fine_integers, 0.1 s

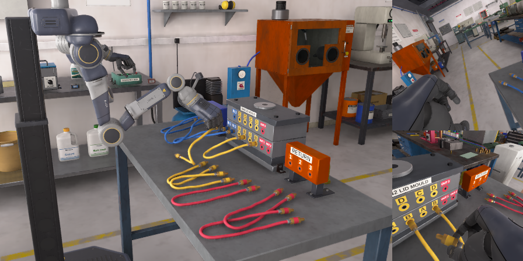R 539 -292 1000, 41 24 -88, 47 -88 -2, 5, tips 17 32 124, 16 59 126, 6 45 63, -10 43 56, -22 42 51. L 395 452 1106, 37 -19 -91, -93 -17 -34, 19, tips 15 -23 124, 15 -71 125, 6 -43 74, -10 -40 66, -21 -39 60. Base. Camera -115 -1568 1445, 39 87 -31, 91 -41 0
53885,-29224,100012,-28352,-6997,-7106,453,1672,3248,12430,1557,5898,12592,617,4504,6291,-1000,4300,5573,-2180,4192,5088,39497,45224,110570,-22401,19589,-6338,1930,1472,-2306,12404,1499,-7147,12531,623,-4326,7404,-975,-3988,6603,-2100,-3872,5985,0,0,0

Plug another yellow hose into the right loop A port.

58407,-29773,97746,-29726,-3231,-7495,0,1836,5655,11525,2023,3343,11502,612,4513,6294,-1012,4328,5554,-2127,4145,5133,39491,45244,110560,-22400,19593,-6350,1941,1485,-2296,12406,1488,-7153,12520,610,-4355,7368,-979,-3986,6589,-2075,-3865,5992,8,0,3
